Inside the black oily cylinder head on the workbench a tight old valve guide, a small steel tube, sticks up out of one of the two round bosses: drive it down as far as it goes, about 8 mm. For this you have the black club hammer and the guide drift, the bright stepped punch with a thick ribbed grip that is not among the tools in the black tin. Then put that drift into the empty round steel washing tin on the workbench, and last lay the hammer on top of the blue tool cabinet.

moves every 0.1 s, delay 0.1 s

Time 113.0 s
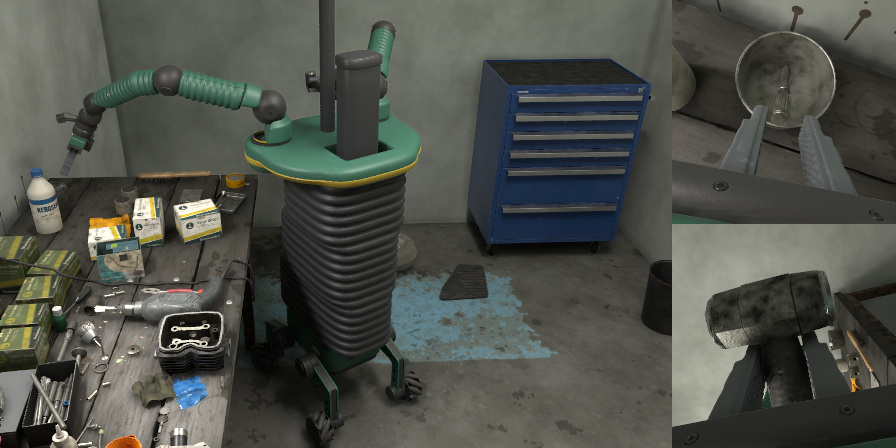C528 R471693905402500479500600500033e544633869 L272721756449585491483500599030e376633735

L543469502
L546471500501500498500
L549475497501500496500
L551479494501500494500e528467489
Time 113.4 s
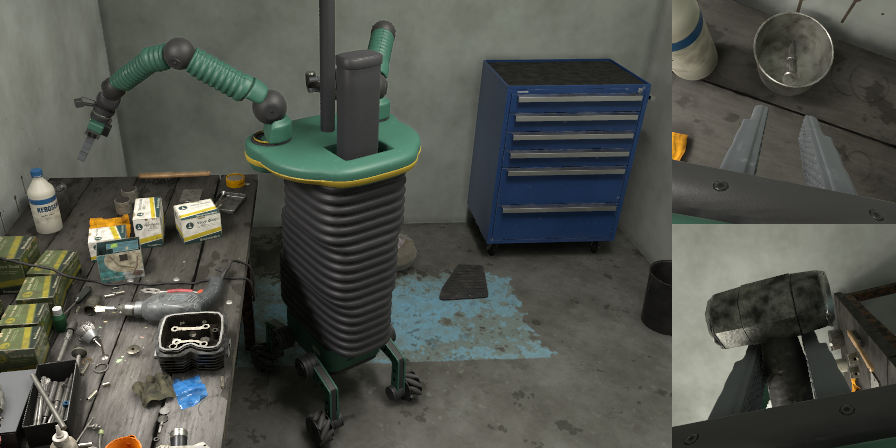C528 R471693905402500479500600500033e544633869 L291709757450586492483499599030e388613732

L552482492501499494500e530470489
L551482491501499494500
L552482491501500494500
L552482491501500494500
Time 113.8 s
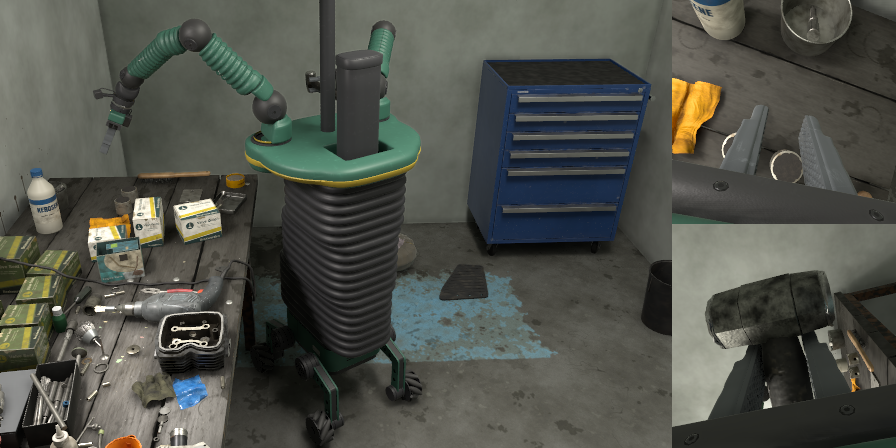C528 R471693905402500479500600500033e544633869 L312702754456590492482500598030e402600729

L550483491501500494500
L545485492501500495500
L534488494501500496500
L522492496
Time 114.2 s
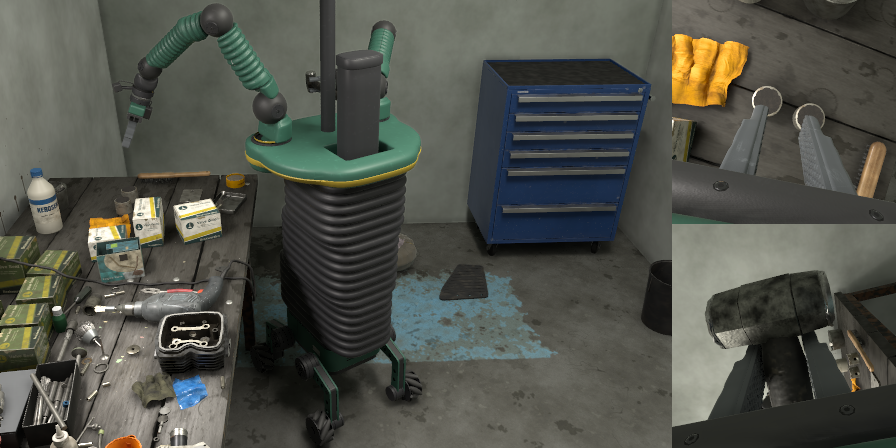C528 R471693905402500479500600500033e543633869 L330696751461592493482500598030e417591730

L510495497
L503498498
hold
L500499498500500499500
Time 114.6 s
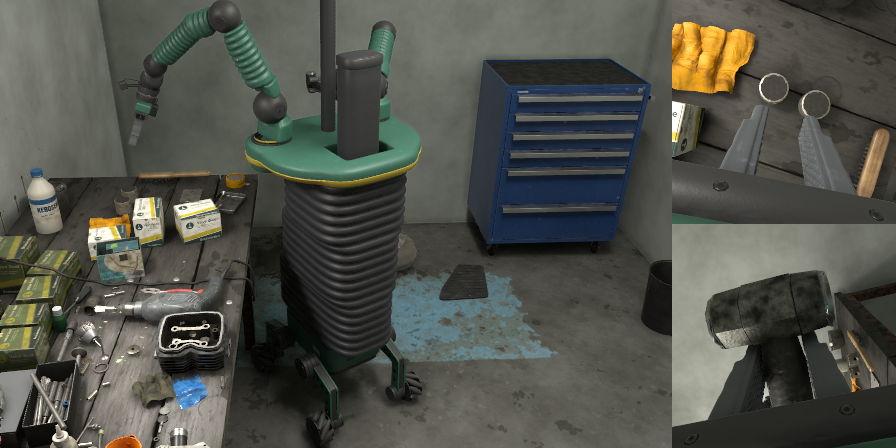C528 R471694905402500479500600500033e543633869 L333695751462592493482500598030e420590730

hold
hold
hold
B501496499
B501490498
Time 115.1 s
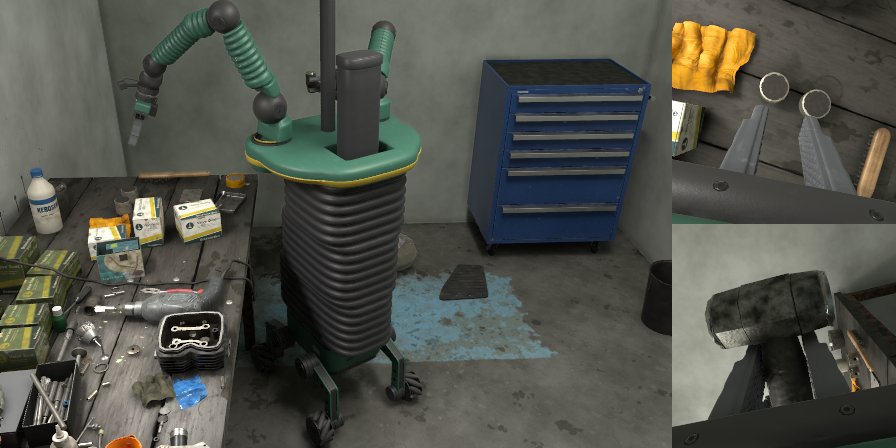C528 R471693905402500479500600500033e544633869 L333695751463593493482500598030e420590731

B501484498
B502480497
B503475496
B503470495
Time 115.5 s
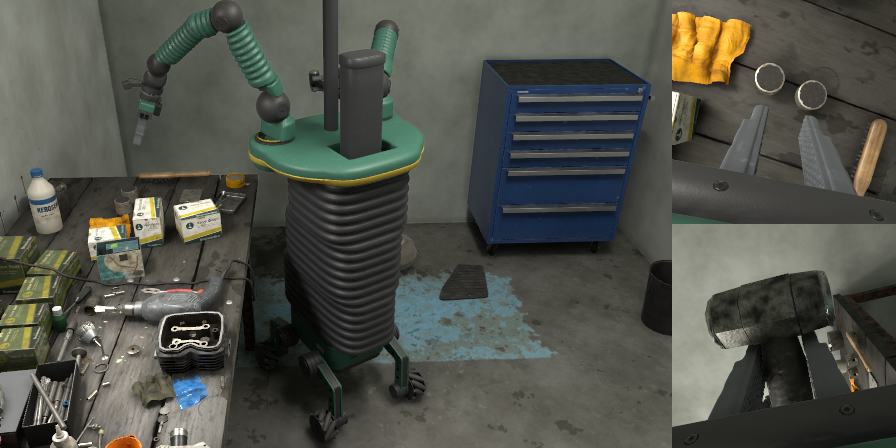C528 R478693909402501480501600500033e552633874 L338696757463593493483500599030e426590737

B504466495
B504462494
B505457493
B505453492
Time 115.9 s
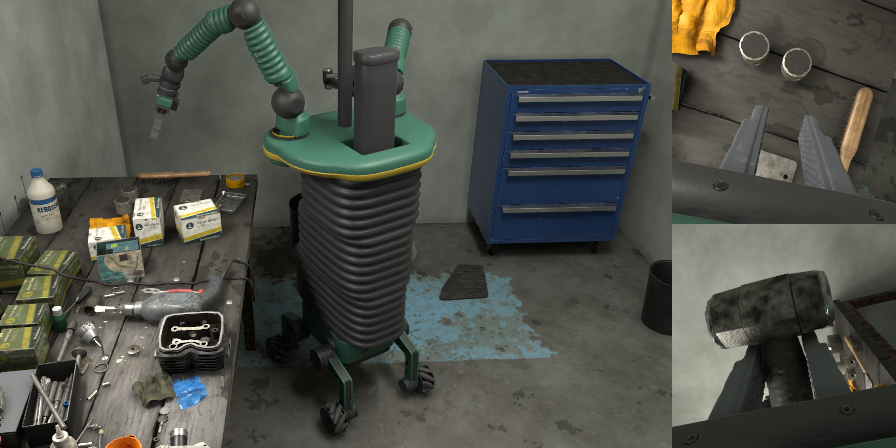C528 R493693920402501482501600500033e567633884 L350696769463593494484500599030e439590749

B505449492
B505446491
B506442490
B507439490
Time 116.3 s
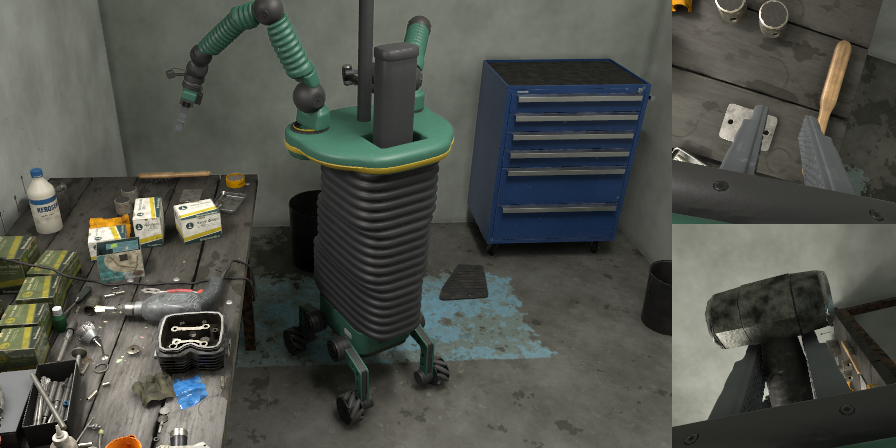C528 R515693934401501484501600500033e589633896 L368696788463593495487500599030e457590765

B507436490
B507434489
B507432489
B507430489
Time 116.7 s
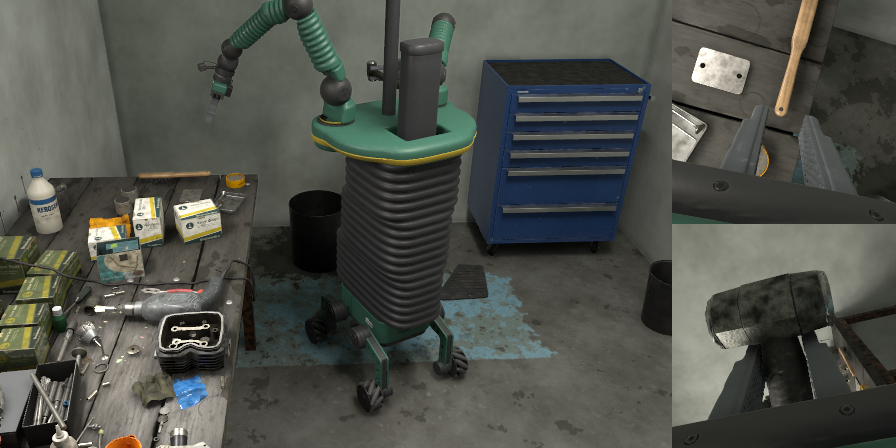C528 R543693952401501488501600500033e616633912 L392696810463593496490500600030e480590784

B507428489
B507427488
B507427488
B507427488
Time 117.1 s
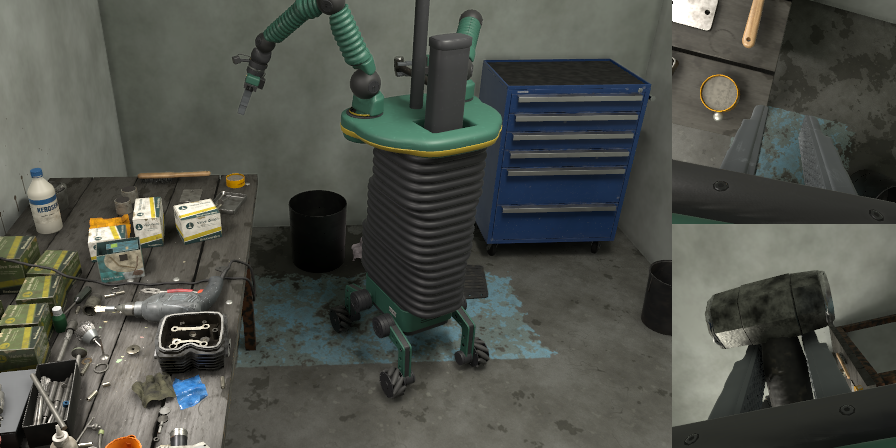C528 R574693970400501491500600500033e646633927 L418696833463593497494500600030e506590805

B507426488
B508426488
B507426488
B507427488
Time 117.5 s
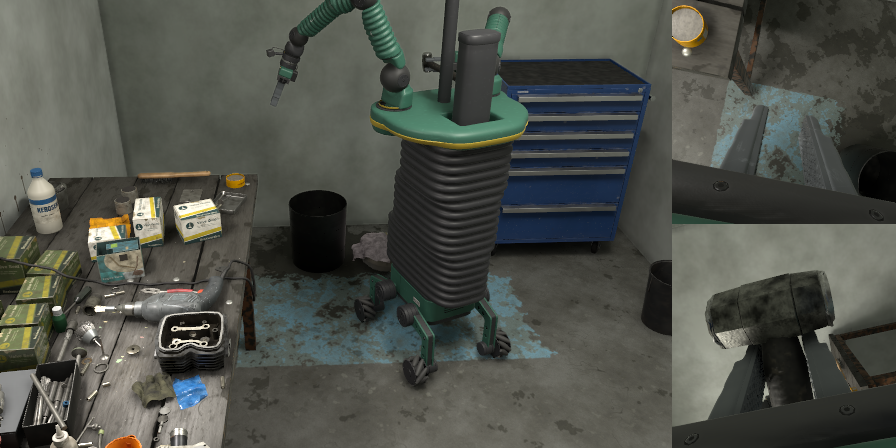C528 R607693986400501495501600500033e677633942 L446696855463593499497500600030e533590825

B507429488
B507430489
B507433489
B507435489
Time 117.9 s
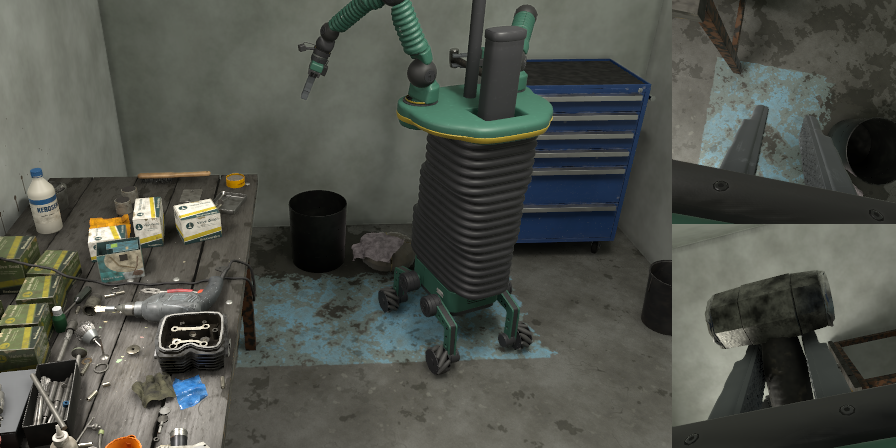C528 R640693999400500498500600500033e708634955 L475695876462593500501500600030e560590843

B506438490
B506442490
B505446490
B505448492
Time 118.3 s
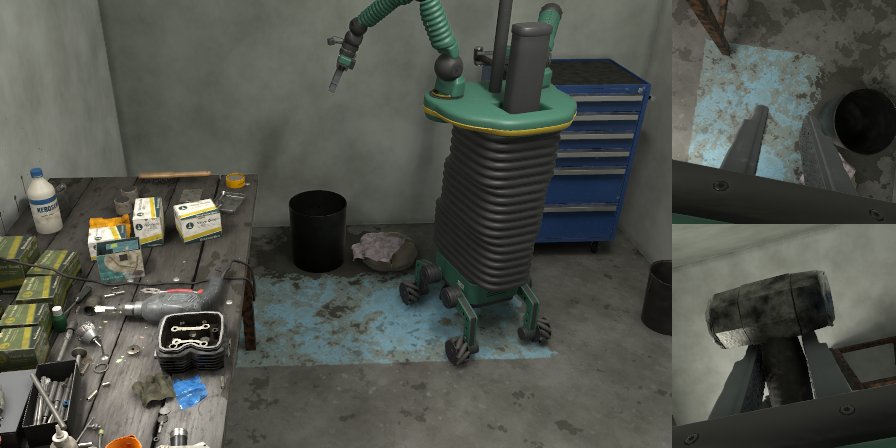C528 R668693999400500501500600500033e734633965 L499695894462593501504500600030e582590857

B505451493
B505455493
B504460493
B504465494
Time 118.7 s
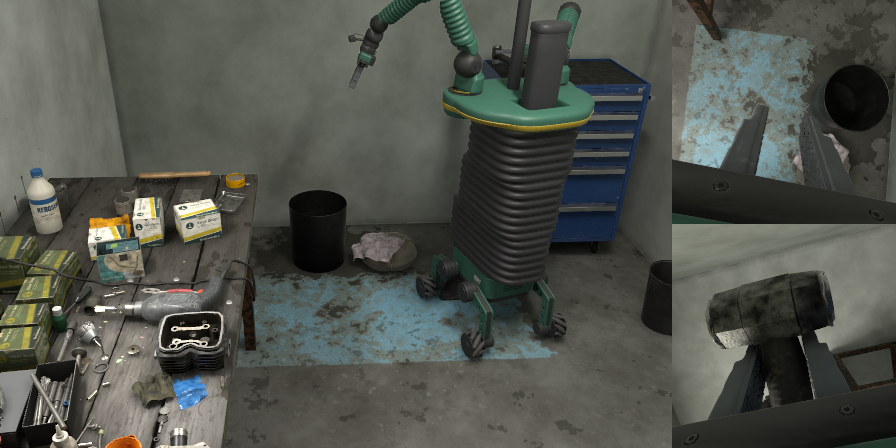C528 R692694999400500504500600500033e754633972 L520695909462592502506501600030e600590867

B504470495
B503474496
B502478497
B501482497
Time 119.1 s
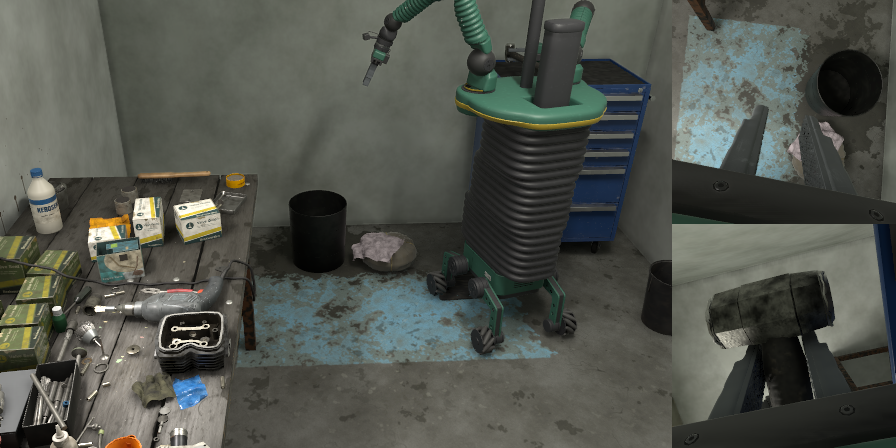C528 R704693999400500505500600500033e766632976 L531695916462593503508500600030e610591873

B501487498
B500492499
hold
hold
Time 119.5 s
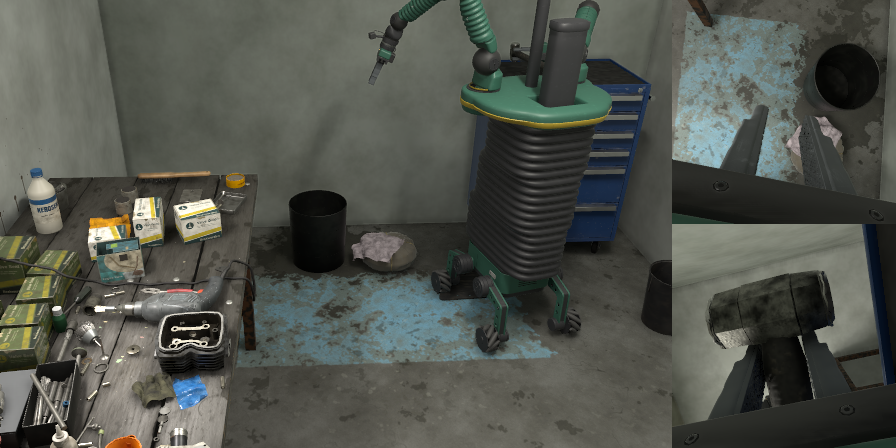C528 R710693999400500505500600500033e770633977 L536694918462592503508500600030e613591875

hold
hold
hold
hold
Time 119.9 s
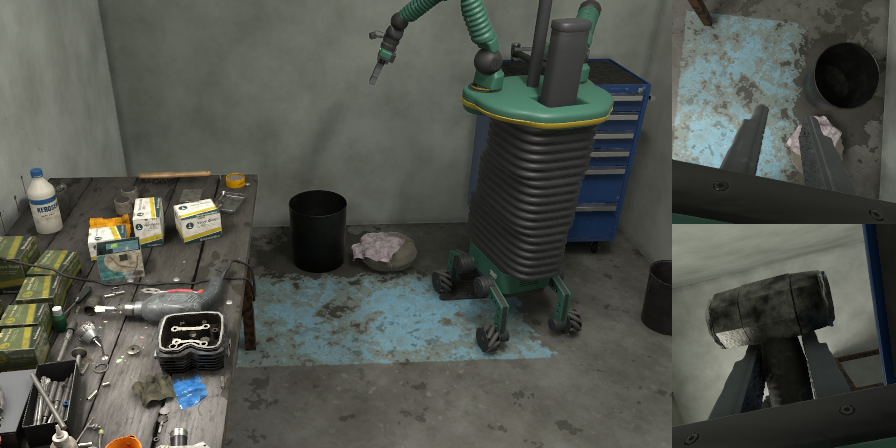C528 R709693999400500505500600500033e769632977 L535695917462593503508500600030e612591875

hold
R501498499501500499500
R502498499502499497500
R504497498505498493500
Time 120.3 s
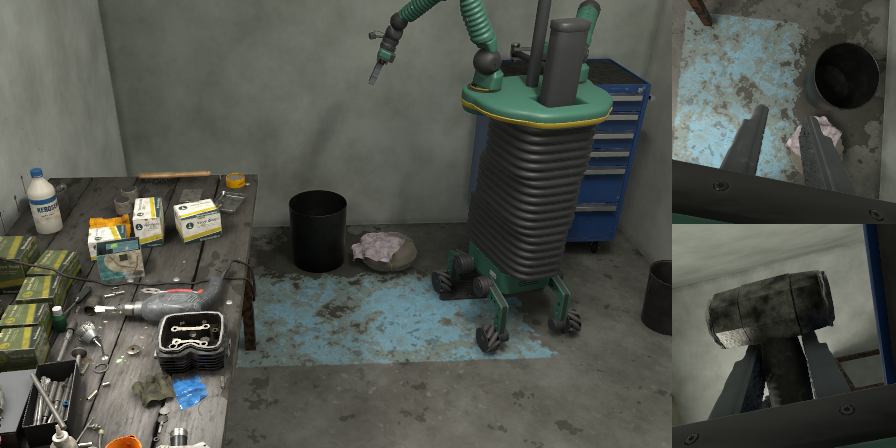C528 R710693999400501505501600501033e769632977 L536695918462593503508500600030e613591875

R507496497507498490500
R510496496508498487500
R512496496509497486500
R513496497510497485500
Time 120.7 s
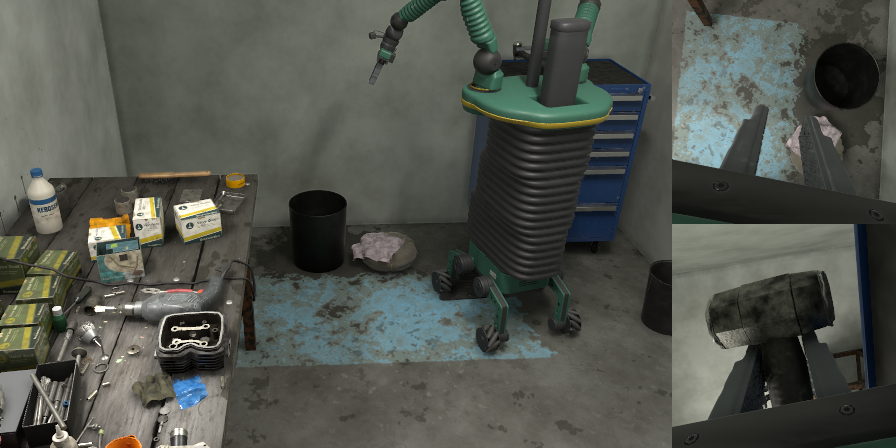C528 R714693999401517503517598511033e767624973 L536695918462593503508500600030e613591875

R513496497510497485500 L498501500
R513496497509497485500
R514496496509496485500
R514495497510496484500
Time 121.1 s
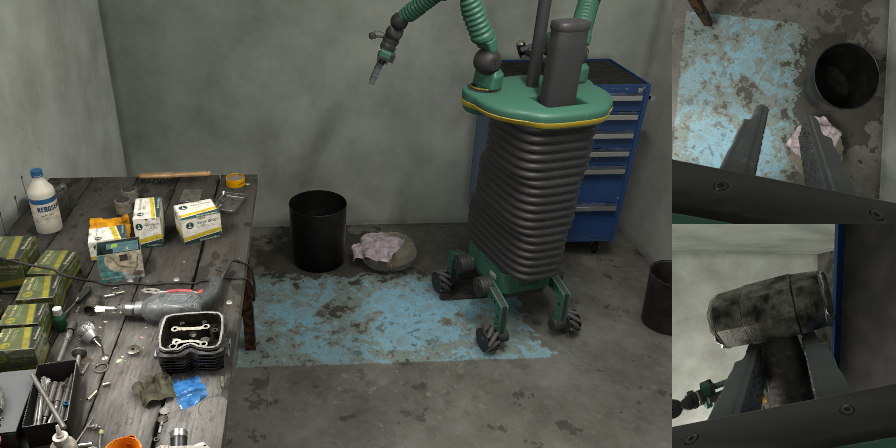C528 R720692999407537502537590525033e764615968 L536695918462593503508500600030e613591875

R514495497510497484500
R514495497510497485500
R514495497510497485500
R515495498509497485500
